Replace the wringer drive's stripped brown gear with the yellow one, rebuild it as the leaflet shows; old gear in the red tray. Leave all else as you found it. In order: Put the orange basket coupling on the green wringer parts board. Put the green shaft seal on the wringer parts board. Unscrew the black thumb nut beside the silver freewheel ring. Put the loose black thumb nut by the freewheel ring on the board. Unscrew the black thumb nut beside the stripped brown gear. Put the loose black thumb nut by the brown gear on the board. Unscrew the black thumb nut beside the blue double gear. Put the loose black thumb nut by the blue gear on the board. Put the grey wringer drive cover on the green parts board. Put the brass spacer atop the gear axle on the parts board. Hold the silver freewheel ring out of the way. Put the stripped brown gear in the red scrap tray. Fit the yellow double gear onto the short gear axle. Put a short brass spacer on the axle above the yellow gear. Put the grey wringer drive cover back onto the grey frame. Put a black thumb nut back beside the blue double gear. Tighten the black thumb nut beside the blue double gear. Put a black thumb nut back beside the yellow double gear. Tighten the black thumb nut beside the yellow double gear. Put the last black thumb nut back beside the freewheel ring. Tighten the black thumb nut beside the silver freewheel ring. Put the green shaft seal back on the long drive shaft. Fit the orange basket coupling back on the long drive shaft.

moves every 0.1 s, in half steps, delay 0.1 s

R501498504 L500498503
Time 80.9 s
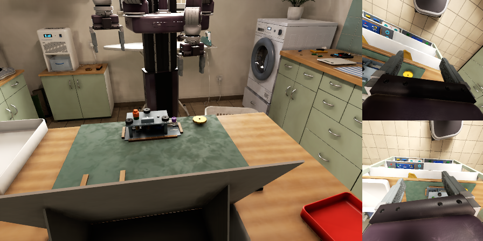C530 R429544477500600499591501540094e437426510 L514571485500600500592500539094e521454521

B503500499
B510498495
L503500500 B520496491
B530494487
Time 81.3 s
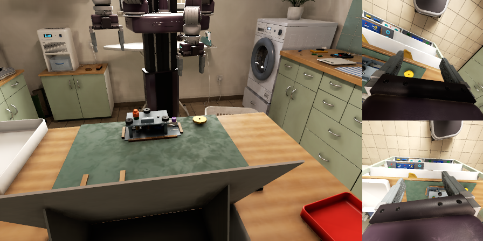C530 R429544476500600499592501539094e437426509 L514570483500600500592500538094e521454519

B539493483
R503502492 B547491479
B553490476
B557489474
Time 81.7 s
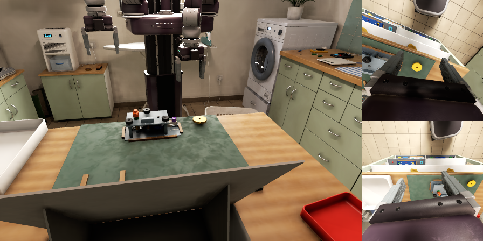C530 R427544460500600499594501534094e437426495 L512571463500600500594500533094e521454501

B560488473
B561488473
B559488473
B556489474
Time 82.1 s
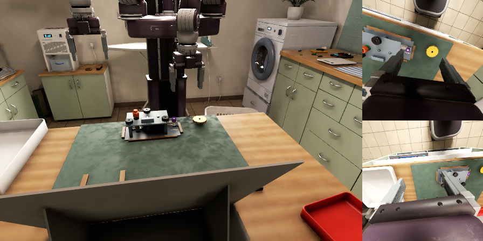C530 R422545439500600500596500527094e435426474 L508571435500600500597500525094e519454473

B553490476
B547491480
R503496506 B539493483
B529495486
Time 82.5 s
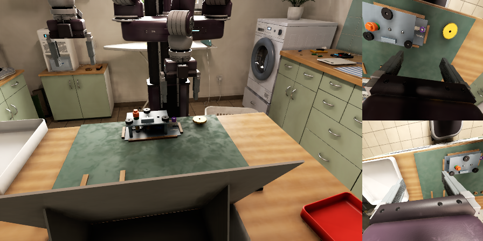C530 R417545420500600500598500520094e431426452 L501571409500600500598500518094e515454444

B520496491
B510498496
hold
hold
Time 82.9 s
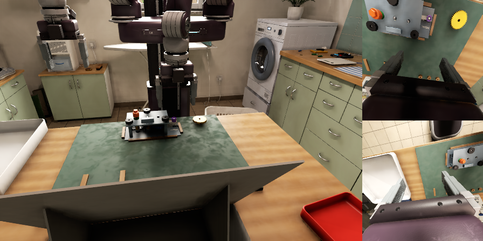C530 R415544416500600500598500518094e430426448 L499571404500600500599499516094e514453439

hold
hold
hold
hold
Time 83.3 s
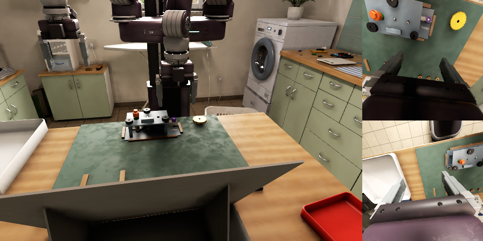C530 R415544416500600500598500518094e430426447 L500571404500600500599500516094e514454438

hold
hold
hold
R532494503500500500490 L492480518498500510483
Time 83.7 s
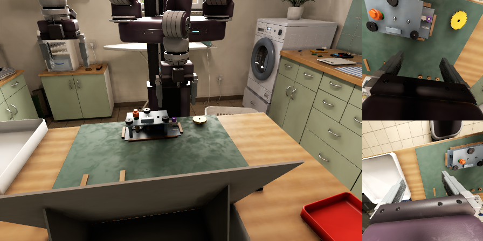C530 R415544417500600500598500518094e430426447 L500571404500600500599500516094e514454438

R565492504500500500477 L483460532496500520462
R588490505 L479448543496500528500
R599488506500500500487 L479446548495500531475
R603486507 L479444548494500529500
